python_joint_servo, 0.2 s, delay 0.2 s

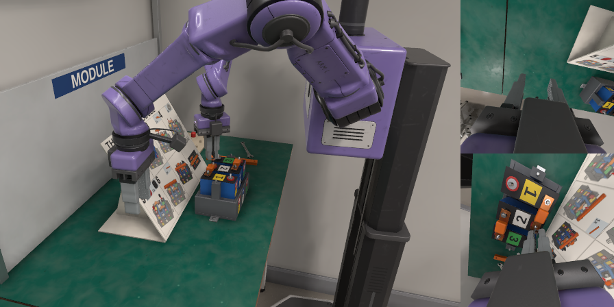R joints 117 15 52 114 -57 -63 -18, 385 -28 951, 0 0 -100, 87 49 0, 9. L joints 149 43 11 110 -39 -63 43, 467 337 1013, 0 0 -100, -3 -100 0, 46. Torso joints 821. Base. Camera 195 943 1435, 12 -89 -44, -99 -15 3
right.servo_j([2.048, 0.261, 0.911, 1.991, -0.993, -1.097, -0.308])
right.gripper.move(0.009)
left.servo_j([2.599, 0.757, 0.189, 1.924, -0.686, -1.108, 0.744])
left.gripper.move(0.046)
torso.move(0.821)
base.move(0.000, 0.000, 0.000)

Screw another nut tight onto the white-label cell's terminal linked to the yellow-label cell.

right.servo_j([2.048, 0.256, 0.906, 1.996, -1.006, -1.092, -0.306])
right.gripper.move(0.007)
